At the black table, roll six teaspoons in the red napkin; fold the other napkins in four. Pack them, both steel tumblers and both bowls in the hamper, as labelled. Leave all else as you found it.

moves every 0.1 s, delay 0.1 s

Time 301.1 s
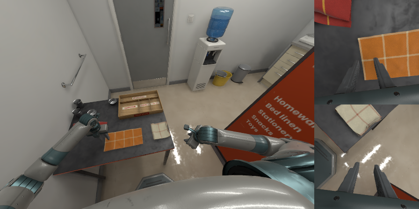C551 R552675322493594533563478575040e639612281 L400697328498600499598502521039e370628249 E488550

hold
hold
L500506499500500499500
L499512498501500497500
L499517497501500496500
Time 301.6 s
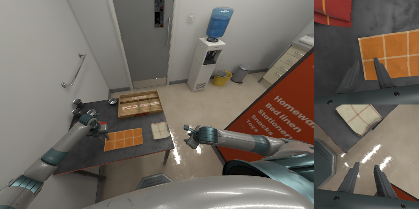C551 R551675322493594533563478575040e639612281 L400698328498600499598502521039e370628249 E488550

L499517497501500496500
L500515498
L501513499
L501511500
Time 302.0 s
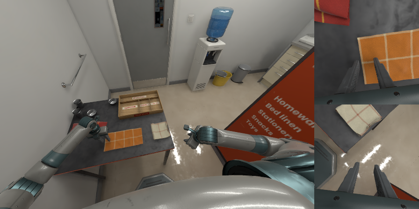C551 R551675322493594533563478575040e639612281 L399703328502600500598498521039e371629247 E488550

L500510499
L500508499
L500505499
L500504499
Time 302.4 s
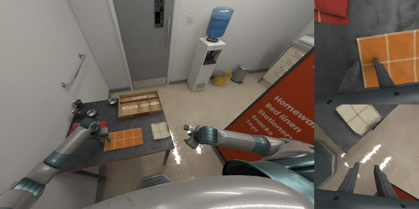C551 R551675322493594533563478575040e639612281 L399707328502600500598498521039e372630247 E488550

L500503499
hold
L500502499500500500496
L501502499
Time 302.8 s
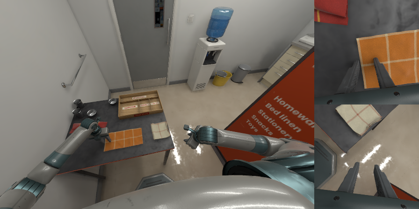C551 R551676322493594534563478575040e639612281 L399707328502600500598497521038e372630247 E488550

L502502499500500500494
L503502499
L504502499500500500494
L505502499
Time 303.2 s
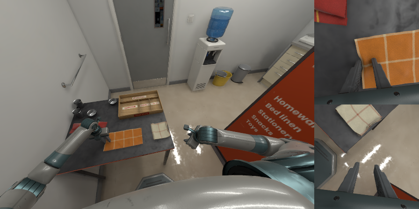C551 R551676322493594533563478575040e639612281 L400707328503600501598497520024e372631247 E488550

L505502499500500500495
L505502499
L504502499500500500495
L504502499
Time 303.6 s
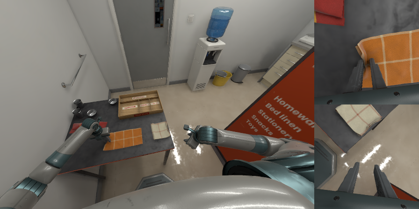C551 R551676322493594533563478575040e639612281 L402707328503600501598497520014e373631247 E488550

L503502499500500500496
L504503499
L504503499499500500495
L505503499499500500495
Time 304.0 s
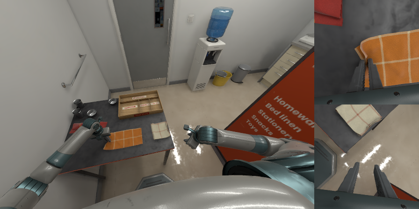C551 R551675322493594533563478575040e639612281 L403707329503600501598497521005e373631248 E488550

L504503499
L503503499
L502503499
L502503499500500500490
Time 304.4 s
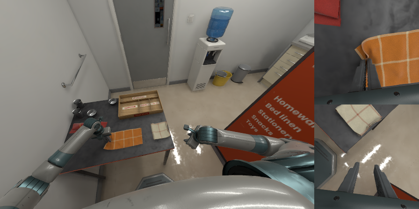C551 R551676322493594533563478575040e638612281 L404707329503600500598497521006e374632249 E488550

hold
hold
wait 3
L501497498
L502490498
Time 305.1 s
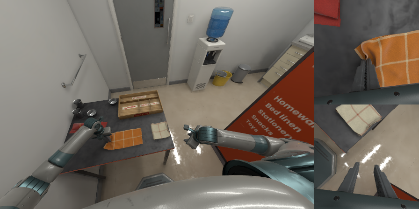C551 R551676322493594533563478575040e638612281 L404707329503600501598497521003e374632249 E488550

L503482499
L504476500500500501500
L506474501
L508474501
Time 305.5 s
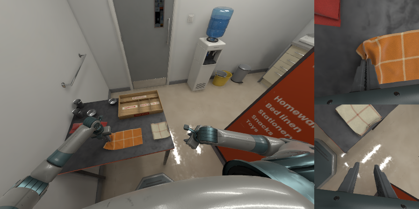C551 R551675322493594533563478575040e639612281 L405703328503600500598497521003e373631249 E488550

L508477501500500501500
L508480501
L507484500499500501500e499496510
L505488500499500501500
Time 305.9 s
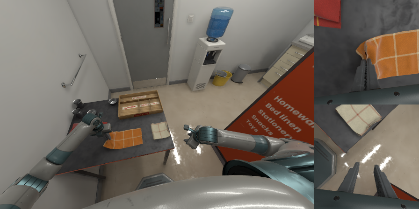C551 R551675322493594533563478575040e639612281 L407695329501600501598499521003e373630251 E488550

L503492499
hold
hold
hold
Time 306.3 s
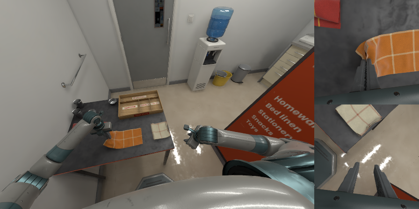C551 R551675322493594533563478575040e639612281 L409692329500600500598500521003e372629253 E488550

L504496500500500502500
L508491501500500503500
L514486502499500505500
L517483502499500507500
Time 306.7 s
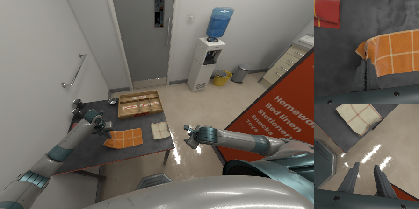C551 R551675322493594533563478575040e639612281 L410690330498600500598502521003e373629254 E488550

L520482503498500508500
L521483503498500508500e513498528
L523485504498500508500e511493532
L524488504498500508500e509489534
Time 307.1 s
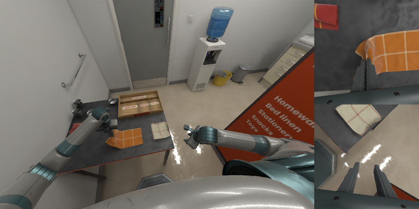C551 R551675322493594533563478575040e639612281 L417685331490599498597511521003e378630261 E488550

L525490504498500509500e512488536
L524492504498500509500e514488536
L525495504498500509500e516488536
L525497504498500509500e518488535
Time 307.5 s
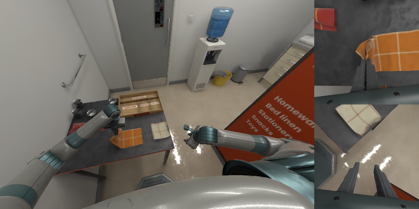C551 R551675322493594533563478575040e639612280 L425682333479598496596521520003e381626272 E488550

L525500504498500508500e520489535
L523501503498500508500e521489533
L521502503498500507500e520491528
L518501503499500506500e519492524
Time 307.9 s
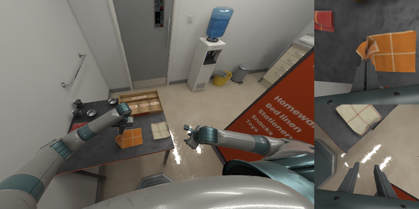C551 R551675322493594533563478575040e638612280 L433682334469595493593531520002e387622284 E488550

L514501502499500505500e515493519
L510501501e511493515
L505501500500500502500
hold
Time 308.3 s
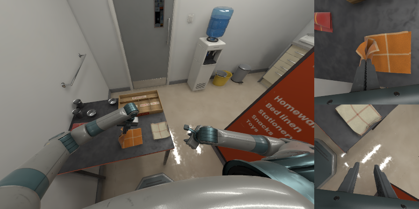C551 R551675322493594533563478575040e638612280 L438683335464593492591537519002e393620291 E488550

L500499499
hold
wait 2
L504502500499500502500e507498507
L509505500499500504500e513496512
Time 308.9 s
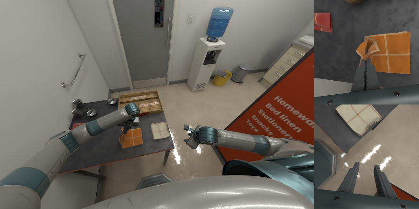C551 R551675322493594533563478575040e638612280 L439683335464593493591537519002e394619292 E488550

L515509502499500506500e521493519
L519511502499501506500e526492522
L521512503499500507500e529490524
L521514503499500507500e532490524
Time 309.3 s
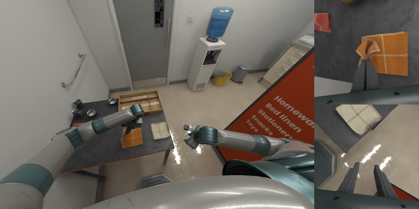C551 R551675322493594533563478575040e638612280 L443686336458590491589543519002e399618297 E488550

L520515503499500507500e534490523
L519517502498500507500e536490521
L519517503499500507500e537491520
L518518503499500507500e539491518
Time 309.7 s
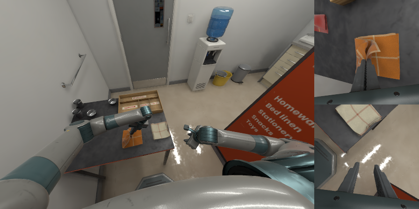C551 R551675322493594533563478575040e638612280 L450691337451586490585550518002e410615304 E488550

L517518503499500506500e538493515
L515517502499500506500e537497510
L513516502499500505500
L511514501500500504500
